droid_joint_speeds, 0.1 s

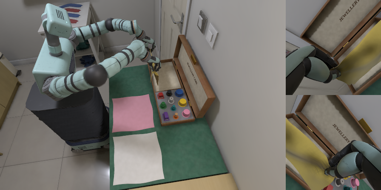R joints 133 52 -107 89 -112 67 -131, 655 -100 180, -1 0 -100, 100 0 -1, 1, tips 11 29 105, 17 41 105, 2 45 106. L joints 99 44 -53 87 92 -110 94, 654 84 179, -1 0 -100, -100 0 1, 0, tips 13 -36 103, 17 -47 105, 3 -48 103. Torso joints 128. Base. Camera 535 -813 883, 3 60 -80, 99 -13 -7

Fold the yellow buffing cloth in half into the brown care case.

[-0.11, -0.15, 0.03, -0.37, 0.11, -0.06, -0.22, 1.00, 0.000, 0.000, 0.000, 0.000, 0.000, 0.000, 0.000, 0.000, 0.000, 0.03, -0.16, 0.03, -0.41, -0.17, 0.18, -0.32, 1.00, 0.000, 0.000, 0.000, 0.000, 0.000, 0.000, 0.000, 0.000, 0.000, 0.000, 0.000, 0.000, 0.00]
